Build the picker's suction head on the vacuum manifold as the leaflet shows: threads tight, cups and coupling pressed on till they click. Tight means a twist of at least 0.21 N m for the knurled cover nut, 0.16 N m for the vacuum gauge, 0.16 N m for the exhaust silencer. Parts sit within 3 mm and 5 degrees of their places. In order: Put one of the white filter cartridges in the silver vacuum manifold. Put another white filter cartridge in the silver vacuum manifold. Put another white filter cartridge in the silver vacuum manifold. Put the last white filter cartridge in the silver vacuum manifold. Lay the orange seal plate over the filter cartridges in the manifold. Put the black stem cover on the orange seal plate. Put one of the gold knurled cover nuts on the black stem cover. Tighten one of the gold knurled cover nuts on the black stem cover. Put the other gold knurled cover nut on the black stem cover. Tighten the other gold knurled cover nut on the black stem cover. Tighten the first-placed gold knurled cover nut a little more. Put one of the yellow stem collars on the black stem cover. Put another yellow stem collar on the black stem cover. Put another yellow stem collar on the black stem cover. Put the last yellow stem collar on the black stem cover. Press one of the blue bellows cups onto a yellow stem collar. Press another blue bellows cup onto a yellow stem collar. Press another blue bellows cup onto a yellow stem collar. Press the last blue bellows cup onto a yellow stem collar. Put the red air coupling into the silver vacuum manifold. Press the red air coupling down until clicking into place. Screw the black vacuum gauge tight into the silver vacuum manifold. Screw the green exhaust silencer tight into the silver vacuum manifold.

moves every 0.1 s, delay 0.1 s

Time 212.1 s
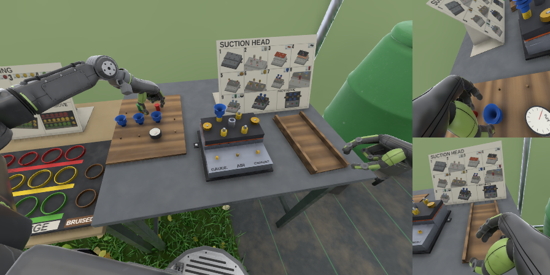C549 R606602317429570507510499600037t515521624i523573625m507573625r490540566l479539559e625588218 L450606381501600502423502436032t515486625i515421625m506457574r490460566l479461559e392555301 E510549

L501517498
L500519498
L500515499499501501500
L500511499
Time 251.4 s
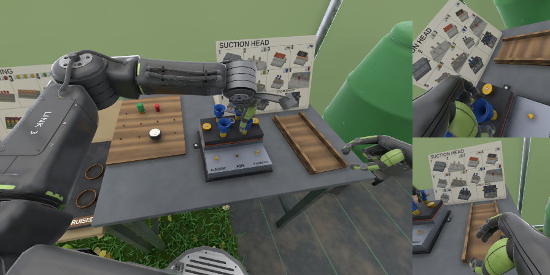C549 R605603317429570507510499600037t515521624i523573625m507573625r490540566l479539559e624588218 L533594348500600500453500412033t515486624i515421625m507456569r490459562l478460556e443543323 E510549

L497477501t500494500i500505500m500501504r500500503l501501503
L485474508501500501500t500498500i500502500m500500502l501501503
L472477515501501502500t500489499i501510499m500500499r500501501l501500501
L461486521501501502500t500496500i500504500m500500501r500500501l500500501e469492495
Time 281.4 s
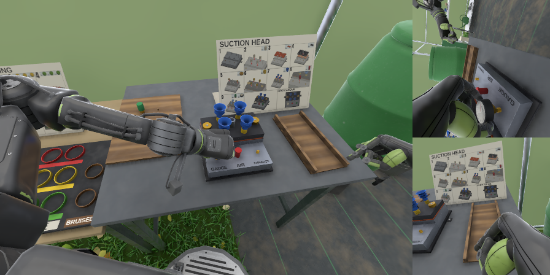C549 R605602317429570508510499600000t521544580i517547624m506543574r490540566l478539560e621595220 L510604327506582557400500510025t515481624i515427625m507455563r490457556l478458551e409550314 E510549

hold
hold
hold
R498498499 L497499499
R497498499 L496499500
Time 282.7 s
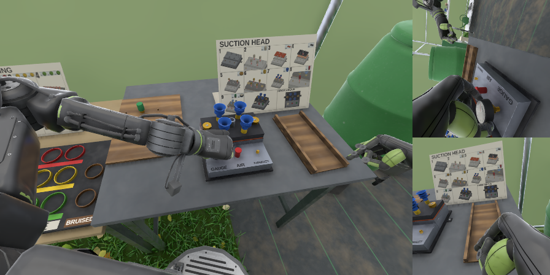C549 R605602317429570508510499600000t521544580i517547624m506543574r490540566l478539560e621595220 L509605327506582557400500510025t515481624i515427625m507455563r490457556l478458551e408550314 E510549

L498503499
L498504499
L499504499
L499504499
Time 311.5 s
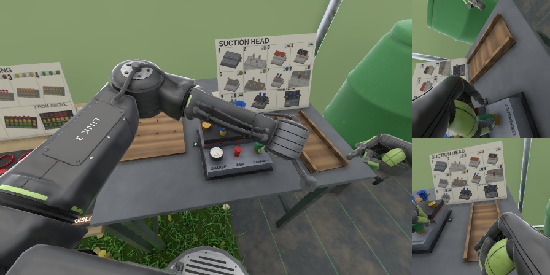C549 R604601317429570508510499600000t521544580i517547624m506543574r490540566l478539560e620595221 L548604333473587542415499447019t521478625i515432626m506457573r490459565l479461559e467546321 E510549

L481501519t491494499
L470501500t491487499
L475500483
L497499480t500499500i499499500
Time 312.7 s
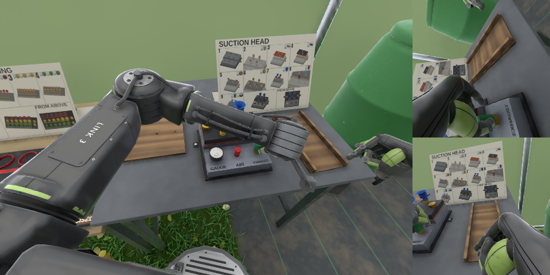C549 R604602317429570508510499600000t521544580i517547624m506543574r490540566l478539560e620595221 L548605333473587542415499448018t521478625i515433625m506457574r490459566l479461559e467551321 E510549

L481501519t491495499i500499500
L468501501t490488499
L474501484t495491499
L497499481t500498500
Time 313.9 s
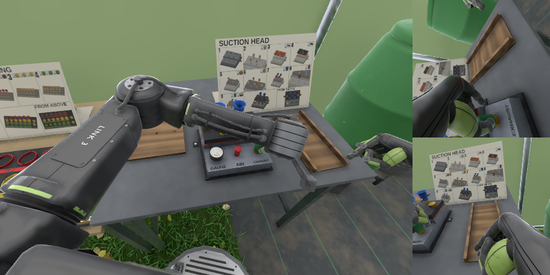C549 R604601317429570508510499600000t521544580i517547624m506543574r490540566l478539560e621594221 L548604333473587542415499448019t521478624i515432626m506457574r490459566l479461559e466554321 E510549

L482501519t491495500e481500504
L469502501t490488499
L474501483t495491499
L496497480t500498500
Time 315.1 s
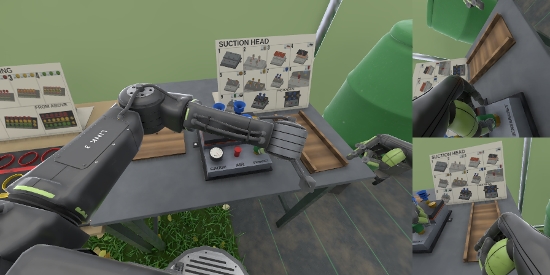C549 R604602317429570508510499600000t521544580i517547624m506543574r490540566l478539560e620595221 L548605333473587542415499448018t521478625i515433625m506457574r490459566l479461559e466558321 E510549

L482502519t491495499
L469502500t490487499
L475501483t496492499
L496498480t500498500
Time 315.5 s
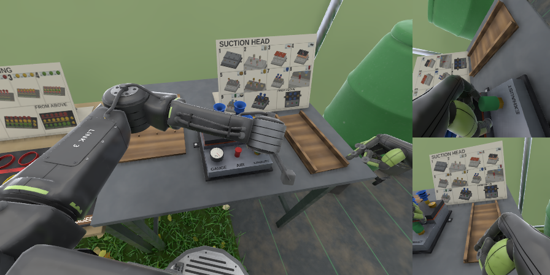C549 R604602317429570507510499600000t521544580i517547624m506543574r490540566l478539560e621595220 L539606335473587542415499447016t513475624i515432625m506457574r490459566l479461559e458559322 E510549

L510498479t502501500
L511498473i501505500
L516499480i502509499
L528499501i503515499e525496495
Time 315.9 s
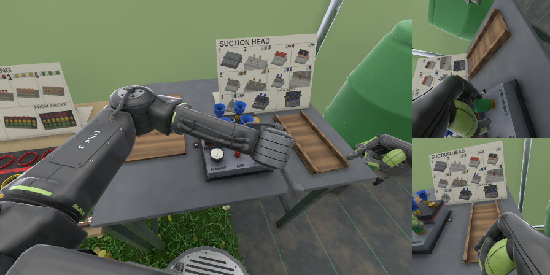C549 R604602316429570507510499600000t521544580i517547624m506543574r490540566l478539560e620595219 L542606327473587542415500447020t515475624i514423626m506457574r490459566l479461559e461560321 E510549

L523498517i501507499
L501499519i499500500
L488499519i499498500
L486500525
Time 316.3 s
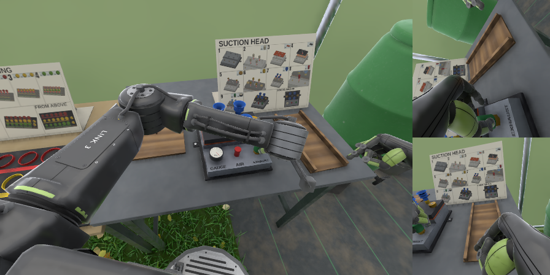C549 R604601317429570508510499600000t521544580i517547624m506543574r490540566l478539560e620595221 L548605333473587542415499448017t521477624i515433625m506457574r490459566l479461559e466559321 E510549

L480502519i500499500
L464504504t485496500
L467505495t481499501
L493502487t490499500
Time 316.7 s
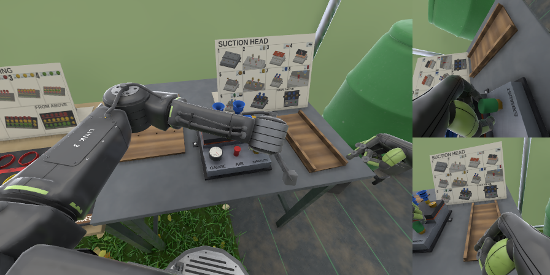C549 R604601317429570508510499600000t521544580i517547624m506543574r490540566l478539560e620595221 L539605335473587542415499447016t517475624i515431625m506457574r490459566l479461559e458559323 E510549

L509499480t499500500
L510499473t502501500i501505500
L511499477i502509499e516499497
L514499492i503515498e515498497
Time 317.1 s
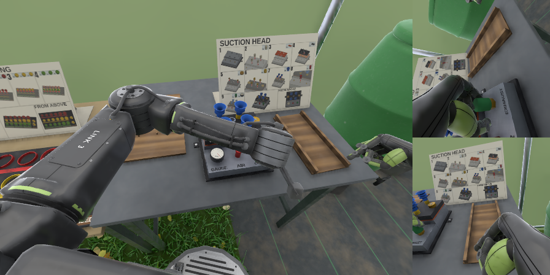C549 R604601316429570507510499600000t521544580i517547624m506543574r490540566l478539560e621595219 L542605327473587542415500447021t514475624i513421626m506457574r490459566l479461559e460560321 E510549

L509498511i502511498e506497499
L498499517i500501500
L492499515i499497501
hold
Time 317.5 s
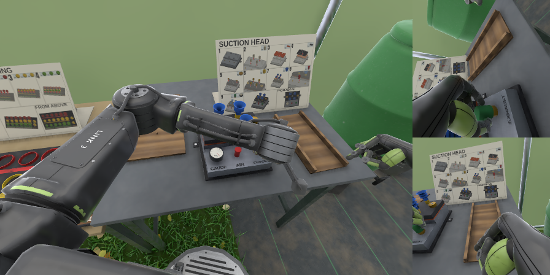C549 R604602317429570508510499600000t521544580i517547624m506543574r490540566l478539560e621595220 L544606332473587542415499447015t515475624i516434625m506457574r490459566l479461559e463559322 E510549

hold
hold
hold
hold
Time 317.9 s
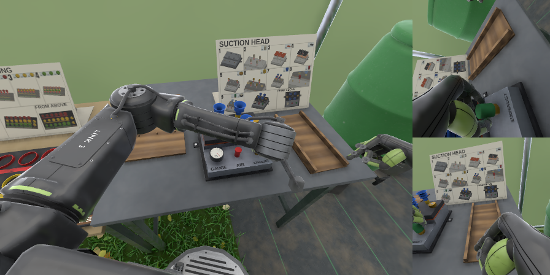C549 R604602317429570508510499600000t521544580i517547624m506543574r490540566l478539560e621595220 L544606333473587542415499447016t515475624i515432625m506457574r490459566l479461559e462559322 E510549

Lt500495500i500505500
hold
Li500506500
Lt501494499i501507498
Lt502481494i503520493m500500498r500500498l500500498
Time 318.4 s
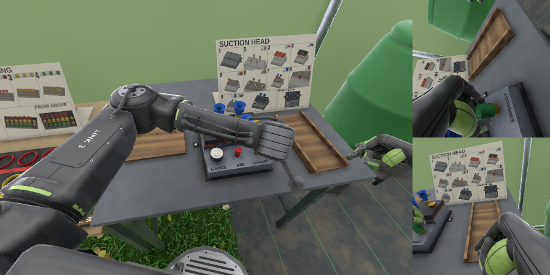C549 R604602317429570508510499600000t521544580i517547624m506543574r490540566l478539560e621595220 L544606333473587542415500447011t515472624i515435626m506457574r490459566l479461559e461559322 E510549

Lt504468487i506531485m500500497r500500497
L499499499500501500500t504465485i506534484m500500497l500500497
L498498499500506500500t504465485i507534484m500500497r500500497
L498498498500511500500m500500497r500500497l501499498
L498499498500513499500m500500497r500500497l501499498
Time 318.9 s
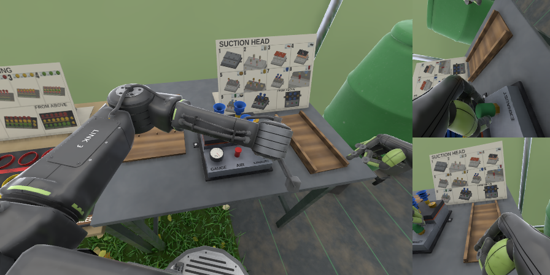C549 R604602317429570508510499600000t521544580i517547624m506543574r490540566l478539560e621595220 L544606333476587544412499453009t516471624i515436625m506457570r490459562l479461556e460559322 E510549

L498499499500514499500i507535483m500500497r500500497l500499498
L499499498500515500500
L499499498500514500500t501467485m500500497r500499497l500500498
L499499498500510499500
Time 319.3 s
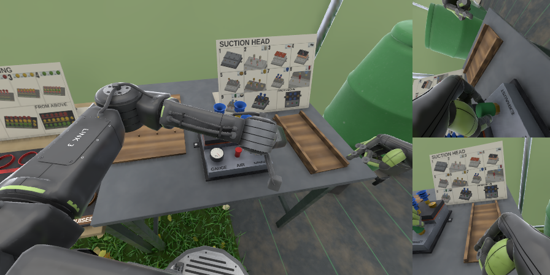C549 R604602317429570508510499600000t521544580i517547624m506543574r490540566l478539560e621595220 L544605333485587548404499471009t518470624i515435626m507456567r490459559l479459554e454559323 E510549

L499499499500499500500i507536482m500500497l500499498
Lt499468486m500499498r499499499
L500499499
hold
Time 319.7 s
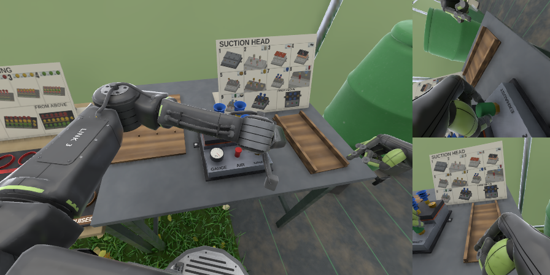C549 R604602317429570508510499600000t521544580i517547624m506543574r490540566l478539560e621595220 L544605333485586548404499473009t518470624i515435626m507456563r490458557l478458551e453559323 E510549

Lr500499499
Lt499472489i506532486
Lt499488497i502514496
Lt500501500i500499500r500501500
Lt500503500i500497500
Lt500504500i500496500
Lt499506500i500495500m500500503r500502502l500501503
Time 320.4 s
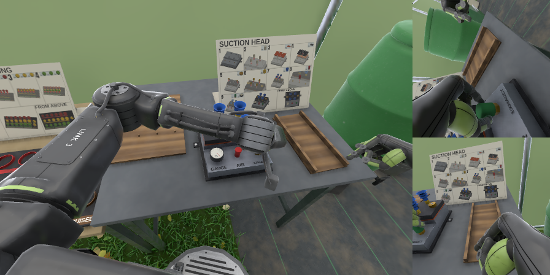C549 R604602317429570508510499600000t521544580i517547624m506543574r490540566l478539560e621595220 L544605333485587548404499473013t518472624i515433626m507455563r490458556l478458551e453559323 E510549

Lt498505500i500497500m500500506r500501506
Lt498502500m500500506l501503504
Lm500500506r500500503l501502503
L499491499m500501505r500500502l501501503
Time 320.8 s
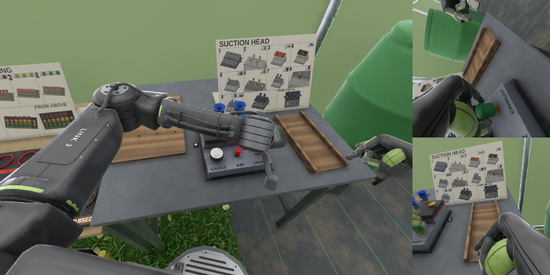C549 R604602317429570508510499600000t521544580i517547624m506543574r490540566l478539560e621595220 L544606333486587548404499473020t516478624i515429626m507456568r490460561l478460555e453559323 E510549

L498481500t499503500i500497499r500500502
L490473500t499515500i500485499r500500502l500500502
L478469500t500518500i500483500m499500501r500500502l500500502
L466471501i500487500r500500502
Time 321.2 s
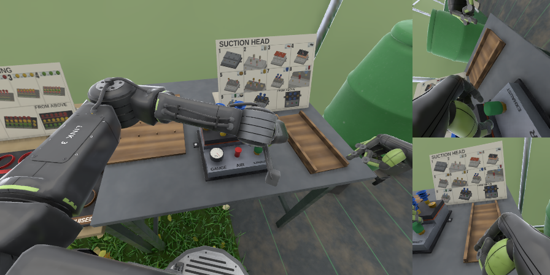C549 R604602317429570508510499600000t521544580i517547624m506543574r490540566l478539560e621595220 L542599333486587548404499473027t515482624i515424625m507457573r490460564l479461558e451555323 E510549

L459476502m500500501e462485498
L455480502499497499500l500500501e457488496
L454482502497495499500e457491493
L454484502496491498500e458494491
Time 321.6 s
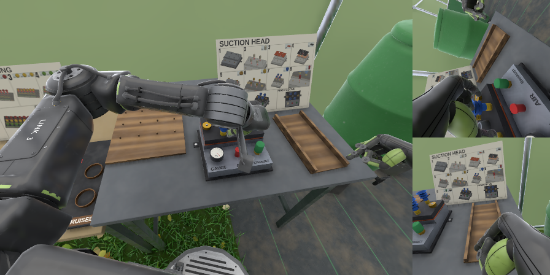C549 R604602317429570508510499600000t521544580i517547624m506543574r490540566l478539560e621595220 L526588334486587548404500471047t515496624i515411625m506457574r490460566l479461559e434550323 E510549

L453487502494488497500e460497488
L455487503493486496500e462495486
L456490503493485496500
L456492503493485496500
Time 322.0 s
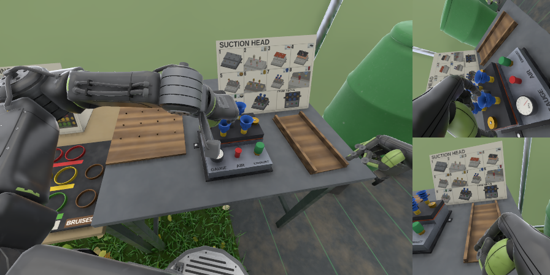C549 R604602317429570508510499600000t521544580i517547624m506543574r490540566l478539560e621595220 L506583335483591538410502456047t515496624i515411625m506457574r490460566l479461560e416548317 E510549

L455493503494485497500
L454497503494486497500
L454500502494487497500
L461506502496491497500
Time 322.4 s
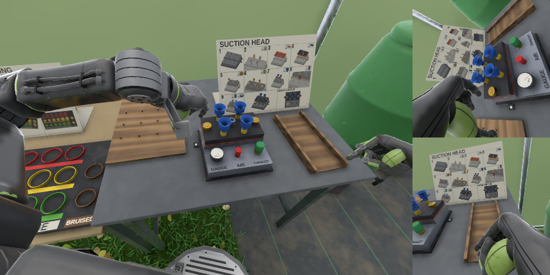C549 R605602317429570508510499600000t521544580i517547624m506543574r490540566l478539560e621595220 L486580336482595525422502437047t515496624i515411625m506457574r490460566l479461560e400548308 E510549

L473512501498495499500
L485510500499498500500
L495504500499499500500
hold
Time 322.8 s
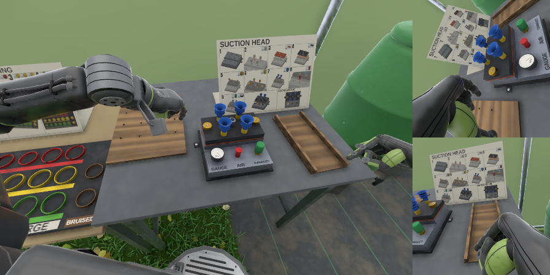C549 R605602317429570508510499600000t521544580i517547624m506543574r490540566l478539560e621595221 L474584337483597519428501430047t515496624i515411625m506457574r490460566l479461560e390551300 E510549

hold
hold
hold
hold
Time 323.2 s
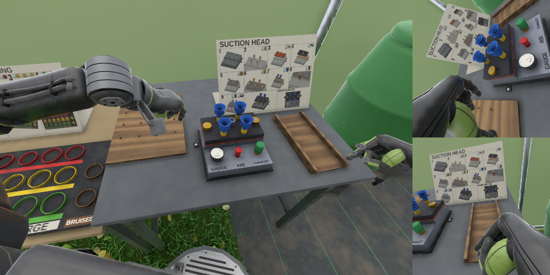C549 R605602317429570508510499600000t521544580i517547624m506543574r490540566l478539560e621595220 L474584337482597518429500430047t515496624i515411625m506457574r490460566l479461560e390551300 E510549

hold
hold
hold
hold
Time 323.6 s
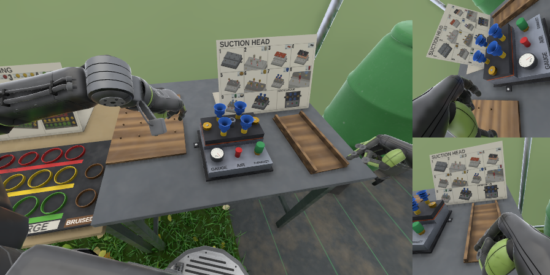C549 R605602317429570508510499600000t521544580i517547624m506543574r490540566l478539560e621595220 L474584337482597518429500430047t515496624i515411625m506457574r490460566l479461560e390551300 E510549

hold
hold
hold
hold
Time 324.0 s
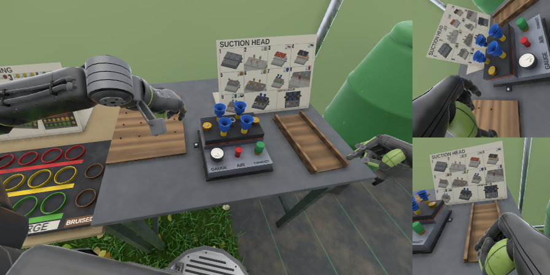C549 R605602317429570508510499600000t521544580i517547624m506543574r490540566l478539560e621595220 L474584337482597518429500430047t515496624i515411625m506457574r490460566l479461560e390551300 E510549

done
